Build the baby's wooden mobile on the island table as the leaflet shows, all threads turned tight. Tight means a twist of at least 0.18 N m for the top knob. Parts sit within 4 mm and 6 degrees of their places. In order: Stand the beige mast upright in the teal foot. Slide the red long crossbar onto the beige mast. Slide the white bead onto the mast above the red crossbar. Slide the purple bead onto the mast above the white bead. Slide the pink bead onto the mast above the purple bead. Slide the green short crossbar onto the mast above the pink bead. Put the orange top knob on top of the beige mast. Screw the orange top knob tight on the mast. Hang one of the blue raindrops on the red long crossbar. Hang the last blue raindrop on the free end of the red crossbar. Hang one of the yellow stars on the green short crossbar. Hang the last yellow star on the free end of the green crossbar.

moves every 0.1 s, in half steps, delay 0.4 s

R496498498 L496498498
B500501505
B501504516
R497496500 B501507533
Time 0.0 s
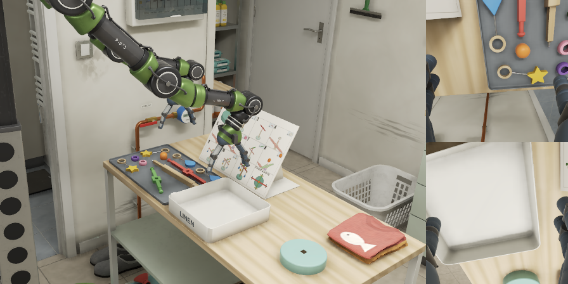C524 R521698655500600499589500546126t500425646i512574647m488574647e464612625 L469698753500600500411500454126t500575645i512426647m488426647e413612723

B502511548
B502514561
B503516569
B502516574
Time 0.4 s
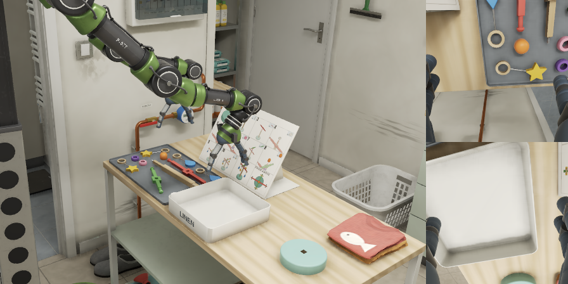C524 R520698659500600500587501549126t500425646i512574647m488574647e464612627 L466698756500600500413500451126t500575645i512426647m488426647e411612724

B502516574
B502515569
B502513560
B502511548
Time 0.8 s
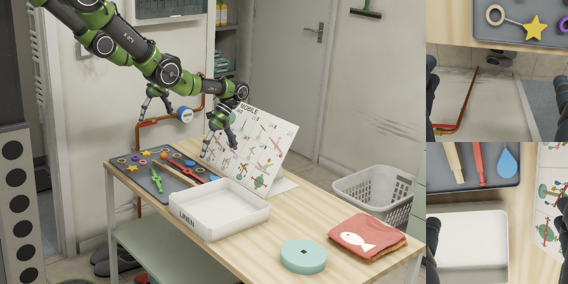C524 R511698693500600499577501563126t500425646i512574647m488574647e462612649 L440699778500600500423500436126t500575645i512426647m488426647e394612736

L501496494 B501508533
B501504517
hold
hold
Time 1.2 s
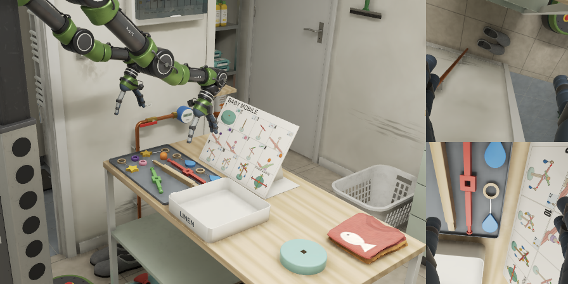C524 R493698728500600499563501578126t500425646i512574647m488574647e453612678 L407699797500600500437500422126t500575645i512426647m488426647e367612747

hold
hold
hold
hold
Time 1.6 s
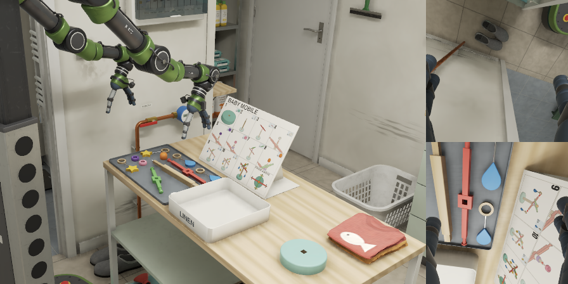C524 R490698733500600499561501580126t500425646i512574647m488574647e451612682 L402699799500600500440500420126t500575645i512426647m488426647e363612748

R487514490500502500500t500506500i500494500m500494500 Lt500493500i500507500m500507500
R477532480500506500500t500512500i500488500m500488500 Lt500488500i500512500m500512500
R459558461500510500500t500511500i500489500m500489500 Lt500488500i500511500m500511500
R445572449500514500500t500511499i500490499m500490499 Lt500489500i500511500m500511500
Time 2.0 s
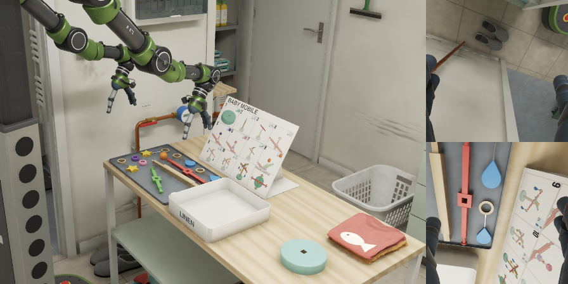C524 R490698732500600499561501580126t500425646i512574647m488574647e452612682 L402699799500600500440500420126t500575645i512426647m488426647e364612748

R429584431500516500500t500511500i500489500m500489500 Lt500489500i500511500m500511500
R419584426500518500500t500511500i500489500m500489500 Lt500489500i500511500m500511500
R420578423500518500500t500512500i500488500m500488500 Lt500489500i500511500m500511500
R427568430502516499500t500511500i500489500m500489500 Lt500489500i500511500m500511500
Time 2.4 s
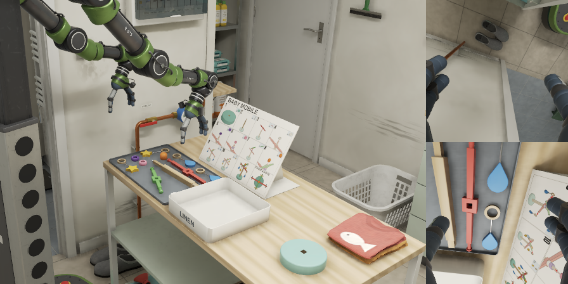C524 R486705729500600499563501577108t500437646i512562647m488562647e450615680 L402699799500600500440500420108t500563646i512438647m488438647e364612749

R444554445502512499500t500511500i500489500m500489500 Lt500489500i500511500m500511500
R458538459502508499500t500511500i500488500m500488500 Lt500489500i500511500m500511500
R476520478t500512500i500488500m500488500 Lt500489500i500512500m500512500
Rt500512500i500488500m500488500 Lt500498500i500502500m500502500
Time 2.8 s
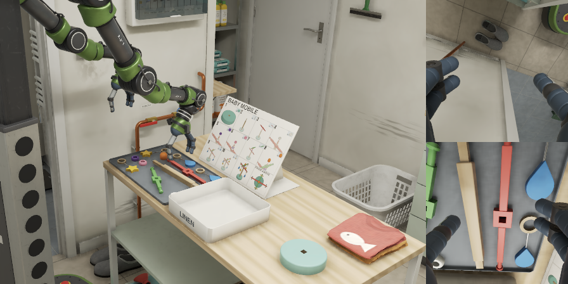C524 R473719717500600499571501570081t500451646i512548647m488548647e440626668 L402698799500600500440500420082t500550646i512451647m488451647e364612748

R498502497500502500500t500512500i500488500m500488500 Lt500489498i500508499m500508499
Rt500507499i500495499m500495499 Lt500498500i500501500m500501500
Rt500503500i500497500m500497500 Lt500489498i500509499m500509499
Rt500506498i500495499m500495499 Lt500500501i500502500m500502500
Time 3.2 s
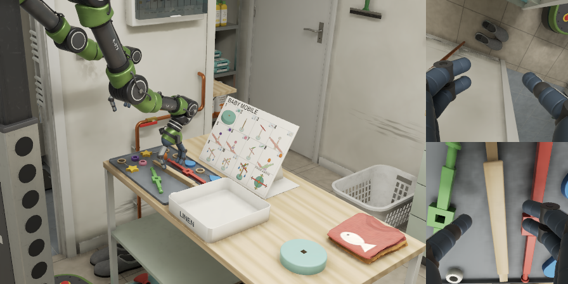C524 R467725711501600500574500567053t500464646i512535647m488535647e434631660 L402698799500600500440500420055t500537646i512464647m488464647e364612749

Rt500514496i500489498m500489498 Lt500492499i500506499m500506499
R498496497t500503500i500498500m500498500 Lt500503500i500499500m500499500
R496496495t500496502 Lt500503500
Rt500493502
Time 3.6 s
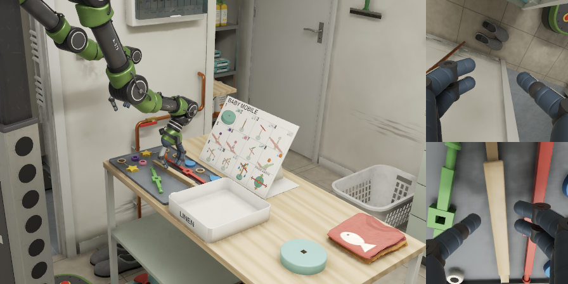C524 R467726711500600500575500566035t500474645i512526646m488526646e434631659 L402698799500600500440500420042t500529645i512470646m488470646e364612749

hold
hold
hold
R502512499501500502500
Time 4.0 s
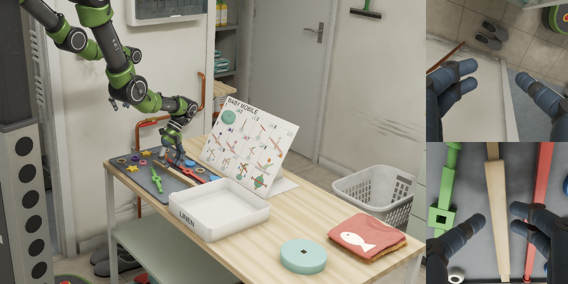C524 R467725710500600500575500566029t500477645i512523646m488523646e433631659 L402698799500600500440500420044t500531645i512470646m488470646e364612749

R503526500
R503536500
R502536499
R502524499
hold
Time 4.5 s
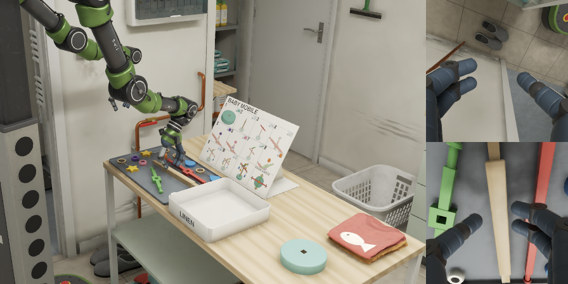C524 R467726710500600500575500566032t500475645i512524646m488524646e433631659 L402698799500600500440500420045t500532645i512470646m488470646e364612749

R499502498
Rt500504500i500496500m500496500
hold
Rt500504500i500495500m500495500
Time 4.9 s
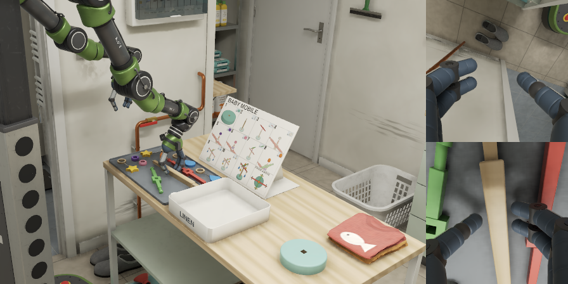C524 R467732711500600500575500566032t500475645i512524646m488524646e437629664 L402699799500600500440500420045t500532645i512470646m488470646e364612749

Rt500504500i500495500m500495500
Rt500504500i500495500m500495500
Rt500504500i500495500m500495500
Rt500501500i500499500m500499500
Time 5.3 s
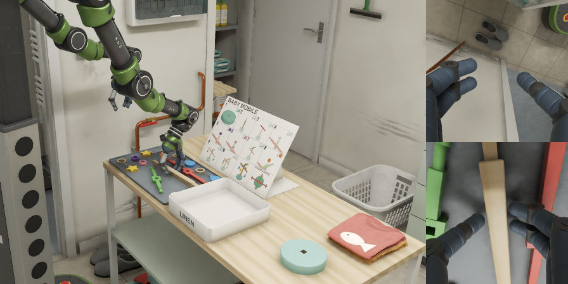C524 R467732710500600500575500566026t500478645i512521646m488521646e437628664 L402698799500600500440500420045t500532645i512470646m488470646e364612749

Rt500508497i500495498m500494498
Rt500516493i500489495m500489495
Rt500521490i500484493m500484493
hold
Rt500519492i500484494m500484494
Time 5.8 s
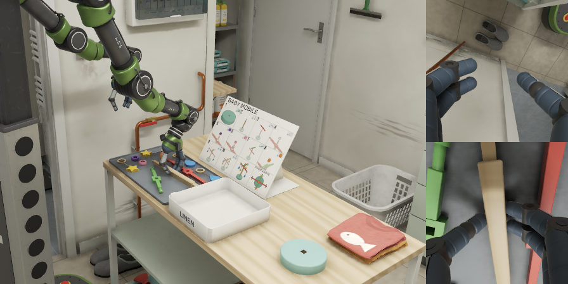C524 R467732711500600500575500566019t500481646i512517647m488517647e437628664 L402698799500600500440500420045t500532645i512470646m488470646e364612749

Rt500518492
hold
hold
R499478498
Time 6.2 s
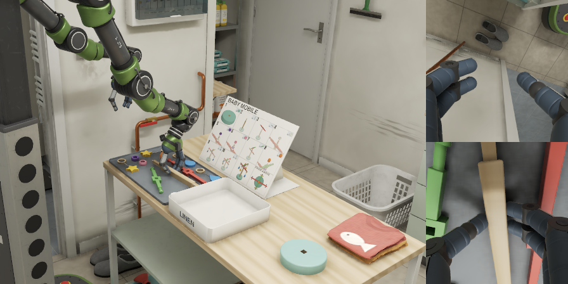C524 R467733710500600500575500566016t500483644i512516646m488516646e437628664 L402698799500600500440500420045t500532645i512470646m488470646e364612749

R503456498502500499500
R522434498506504488500
R549424497512508476500
R579414494520514464500
R599406491526518455500
R613404483532520450500
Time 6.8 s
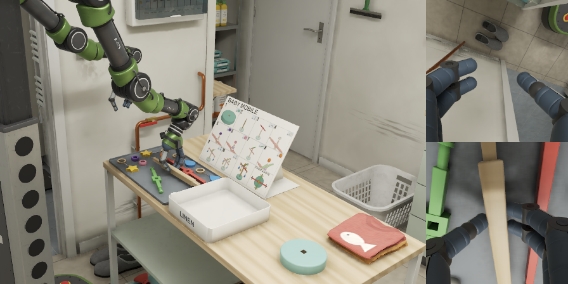C524 R468728711500600501575500566016t500483644i512516646m488517646e436630662 L402699799500600500440500420045t500532645i512470646m488470646e364612749

R618408476535522447500
R622412471536522449500
R622412468536522449500
R622412468536520449500
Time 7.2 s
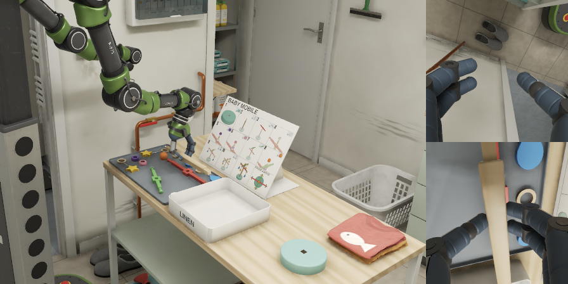C524 R482714710521597511577476559016t500483644i512516646m488517646e430635651 L402698799500600500440500420045t500532645i512470646m488470646e364612749

R621412466535520447500
R613418470533520451500
R602424471530518457500
R578440477523514464500
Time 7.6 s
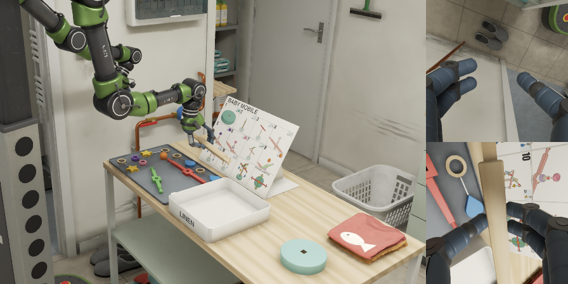C524 R503699706550582526572443540016t500483644i512516646m488516646e424638641 L402698799500600500440500420045t500532645i512470646m488470646e364612749

R555456483517510474500
R530476489510506484500
R512488496
hold
